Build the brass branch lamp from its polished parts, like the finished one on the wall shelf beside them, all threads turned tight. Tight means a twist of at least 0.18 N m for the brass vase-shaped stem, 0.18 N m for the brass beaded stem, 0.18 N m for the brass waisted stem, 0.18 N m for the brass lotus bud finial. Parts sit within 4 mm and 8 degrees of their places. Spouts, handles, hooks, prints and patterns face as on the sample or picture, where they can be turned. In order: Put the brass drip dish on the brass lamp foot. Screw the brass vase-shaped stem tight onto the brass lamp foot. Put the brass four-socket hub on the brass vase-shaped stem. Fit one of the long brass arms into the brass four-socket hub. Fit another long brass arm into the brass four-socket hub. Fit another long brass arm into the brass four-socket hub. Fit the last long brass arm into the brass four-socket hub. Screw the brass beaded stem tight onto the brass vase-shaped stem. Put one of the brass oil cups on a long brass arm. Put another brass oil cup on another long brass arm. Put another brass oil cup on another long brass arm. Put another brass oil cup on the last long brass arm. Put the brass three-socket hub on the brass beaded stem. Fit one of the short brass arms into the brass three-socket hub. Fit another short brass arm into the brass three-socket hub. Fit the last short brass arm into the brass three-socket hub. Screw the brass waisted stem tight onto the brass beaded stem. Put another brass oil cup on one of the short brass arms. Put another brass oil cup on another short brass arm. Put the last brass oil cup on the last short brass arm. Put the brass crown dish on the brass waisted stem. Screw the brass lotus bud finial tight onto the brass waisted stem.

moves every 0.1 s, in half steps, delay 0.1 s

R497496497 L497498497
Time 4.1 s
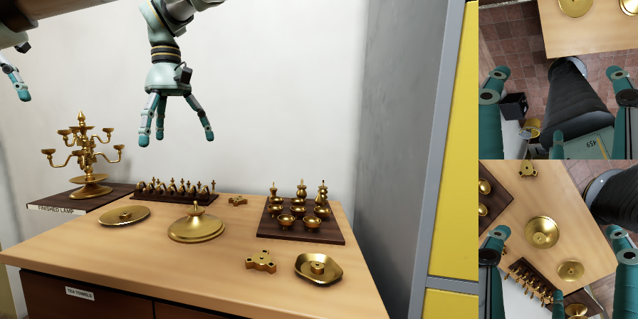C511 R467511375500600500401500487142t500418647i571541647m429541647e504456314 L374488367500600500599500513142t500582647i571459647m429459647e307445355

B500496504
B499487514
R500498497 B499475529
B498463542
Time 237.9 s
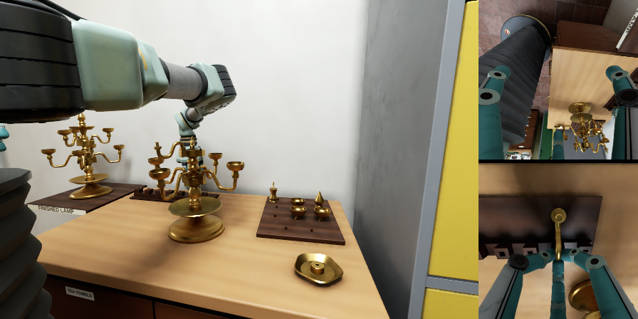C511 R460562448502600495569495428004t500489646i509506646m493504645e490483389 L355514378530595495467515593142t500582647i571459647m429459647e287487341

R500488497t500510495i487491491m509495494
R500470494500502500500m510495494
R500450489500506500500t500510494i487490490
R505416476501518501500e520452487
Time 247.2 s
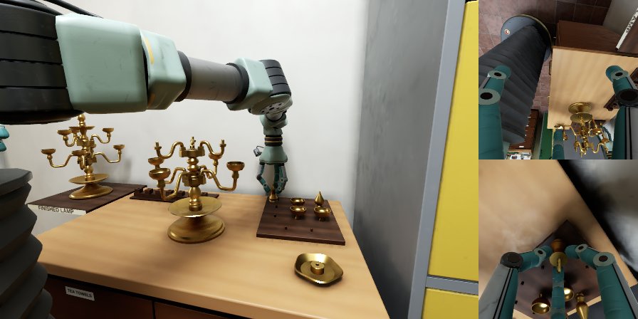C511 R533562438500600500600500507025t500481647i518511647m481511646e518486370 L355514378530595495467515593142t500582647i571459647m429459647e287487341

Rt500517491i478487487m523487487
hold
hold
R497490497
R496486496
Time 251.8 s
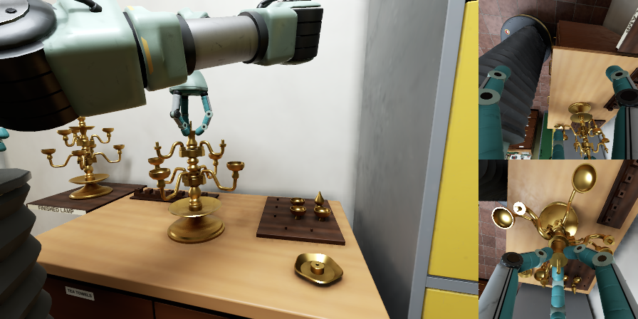C511 R473509396500600500559500580019t500483645i516508645m484508645e528466354 L355514378530595495467515593142t500582647i571459647m429459647e287487341

R499498496499660499500
R500498497499662499500
R499498496500662500500
R499498496501662499500
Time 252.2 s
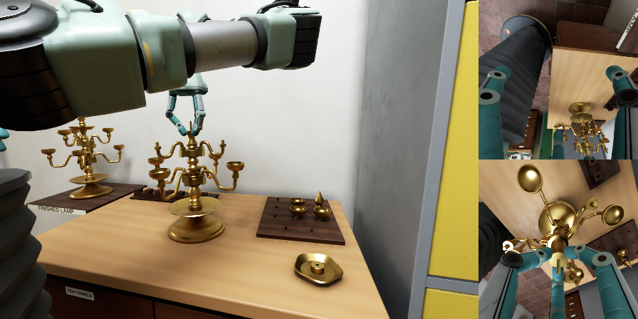C511 R473509396500600499599500512019t500483645i516508645m485508645e527468355 L355514378530595495467516593142t500582647i571459647m429459647e287487341

R499498496501662499500e497508508
R499498496499662499500
R499498496500662500500
R499498496500664500500
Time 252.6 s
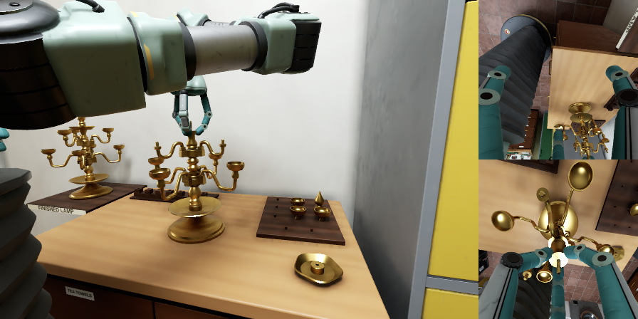C511 R473509396500600499576500435019t500483645i516508645m485508645e527470355 L355513378530595495467515593142t500582647i571459647m429459647e287487341

R499498496500664500500
R499498496500662500500
R499498496499662499500i480491489m519487487e495504507
R497498497499662499500
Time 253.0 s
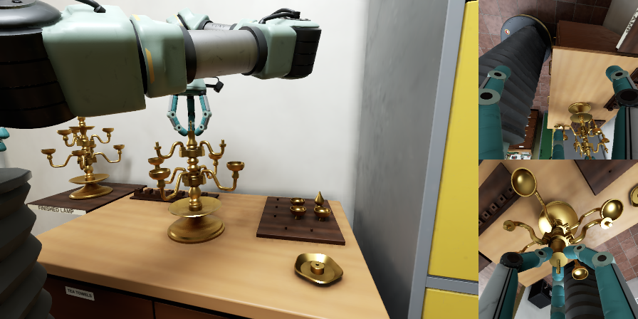C511 R473509396499600500503500400019t500483646i516507645m485508645e527472356 L355514378530595495467515593142t500582647i571459647m429459647e287487341

R497498497499662499500
R497498497500662500500
R499498496500662500500
R499498496500662500500
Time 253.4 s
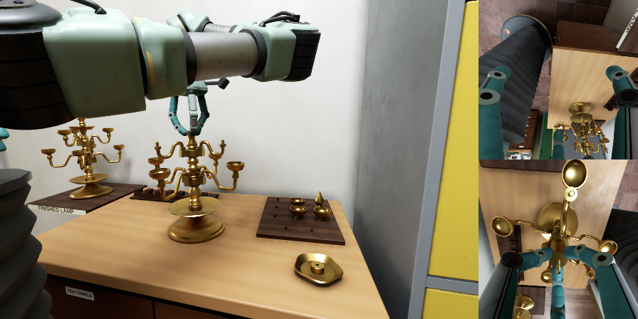C511 R473509396499600500428499430019t500483646i516508645m485508645e527473357 L355514378530595495467515593142t500582647i571459647m429459647e287487341

R497496497500662500500m520487487
R497496497499664499500
R497498497499662499500
R496498496500658500500
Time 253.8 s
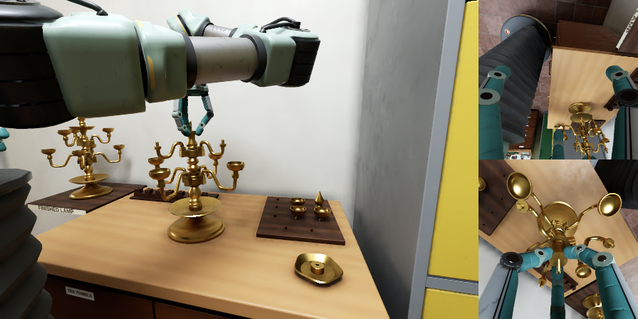C511 R473509396499600500400499506019t500483646i516508645m484508645e527475357 L355514378530595495467515593142t500582647i571459647m429459647e287487341

R497496497500648500500
R497496497500622500500e497504506
R497496497500592500500
R497496497500556500500
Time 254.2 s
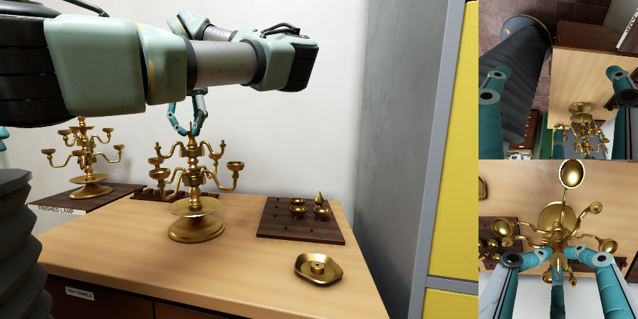C511 R473509396499600500430500572019t500483646i516508645m484507645e527477358 L355514378530595495467515593142t500582647i571459647m429459647e287487341

hold
hold
hold
hold
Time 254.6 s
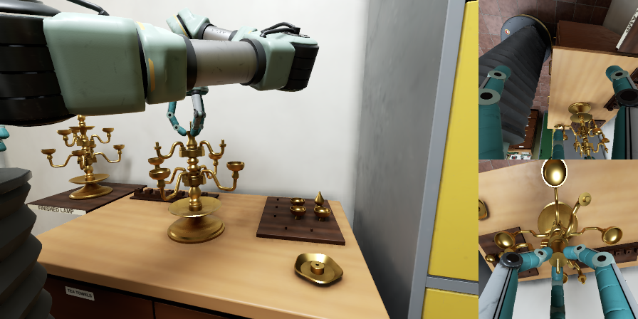C511 R473509396499600500444500583019t500483646i516508645m484507645e527476358 L355514378530595495467515593142t500582647i571459647m429459647e287487341

hold
R497498497t500512494i485492492m516490490
R497498497501498499500t500504498i495497498m506496497
R497498497501484499500t500499500i501500500m499500500
R497498497500464500500t500498500i502501500m498501500
R497498497500430500500t500497500i503502500m498502500
R499498496500400500500t500497500i503502500m497502500
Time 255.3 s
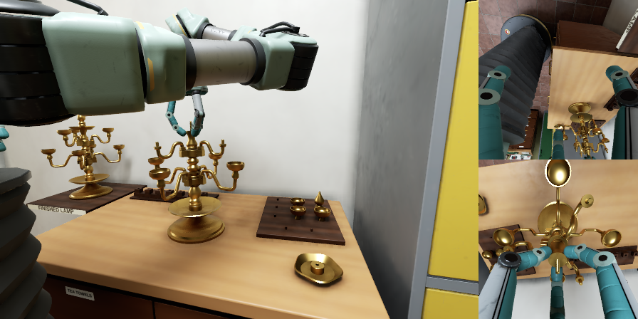C511 R473509396500600500437500577024t500480646i517508645m482508645e527476358 L355514378530595495467515593142t500582647i571459647m429459647e287487341

R499498496500372500500t500493500i506504500m495505500
R499496496500354500500i505504501m495504501
R499496496500344500500i504504501
R499496499501340501500t500498501m498502501
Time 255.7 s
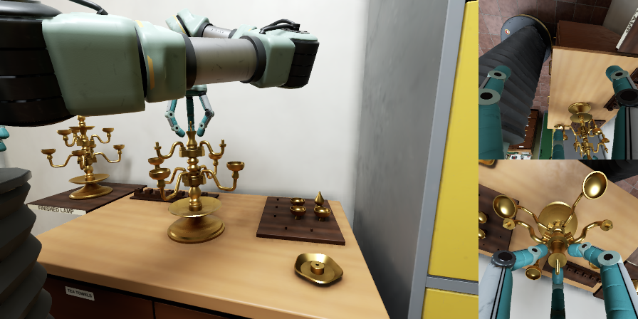C511 R473509396500600500403500525036t500473646i523512646m477512646e527475358 L355514378530595495467515593142t500582647i571459647m429459647e287487341

R499496499501338501500
R497498497500338500500
R499498496500338500500
R497496497500338500500
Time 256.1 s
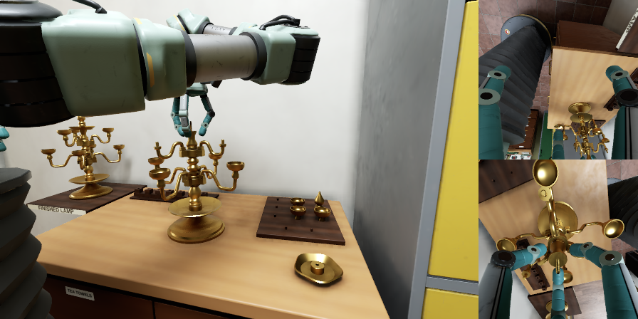C511 R473509396499600500416499445040t500472647i524514646m476514647e527474357 L355514378530595495467515593142t500582647i571459647m429459647e287487341

R499496496500338500500e497480497
R497496497501338501500
R500496497501338501500
R499496496501338501500
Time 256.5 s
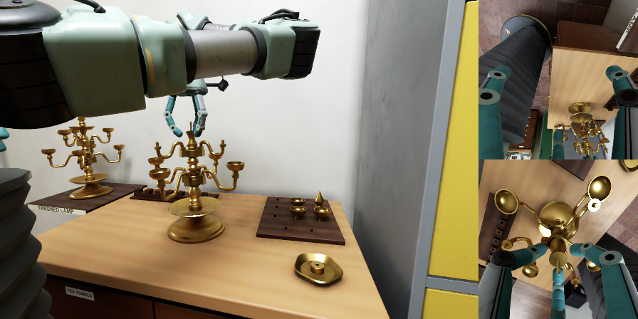C511 R473509396500600499484499401040t500472647i524514646m476514647e527472357 L355514378530595495467515593142t500582647i571459647m429459647e287487341

R500498497500338500500
R497498497500338500500
R497498497500338500500
R497496497500338500500
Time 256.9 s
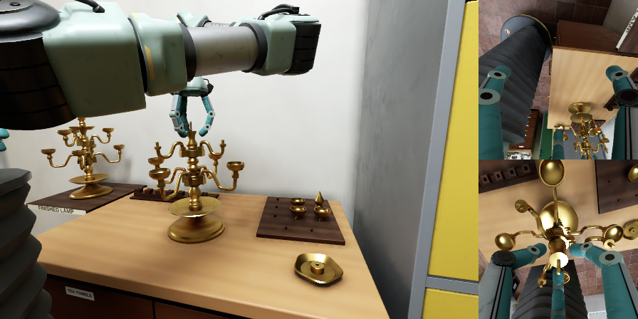C511 R473509396500600499562499421040t500472647i524514646m476514647e527470356 L355514378530595495467515593142t500582647i571459647m429459647e287487341

R499496496501338501500
R500496497501338501500
R500496497501338501500e499484496
R500496497500338500500t500501500
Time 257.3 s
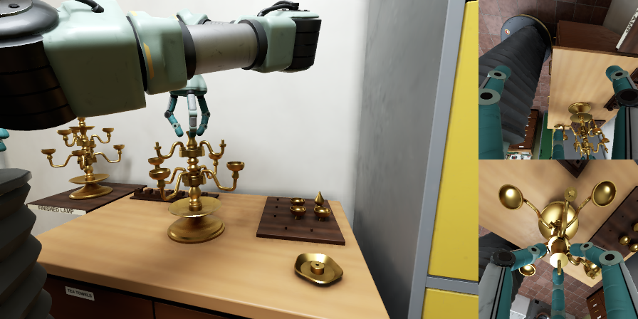C511 R473509396500600500600500493040t500472647i524514646m476514647e527469355 L355514378530595495467515593142t500582647i571459647m429459647e287487341

R497496497500338500500t500505499i496497499m505497499
R497496497500338500500t500502500i499499500m502499500
R497498497500342500500t500504499i495497499m505497499
R499498496500352500500t500504500i498499500m502499500
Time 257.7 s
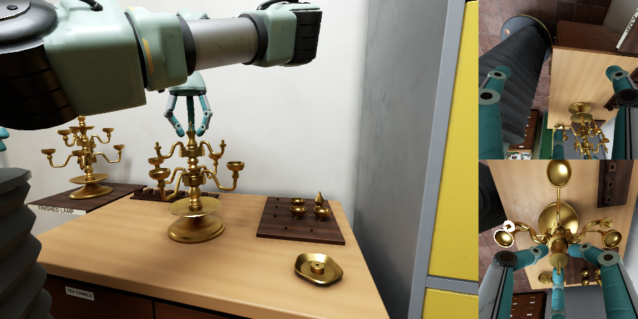C511 R473509396500600500573500569034t500475647i522512646m479512646e527467354 L355514378530595495467515593142t500582647i571459647m429459647e287487341

R499498496500378500500t500505500i497498501m503498501
R499496496500408500500t500504501i497499501m503498501
R499496496500444500500t500505500i497498500m504498500
R499496499500474500500t500503500i496498500m504498500
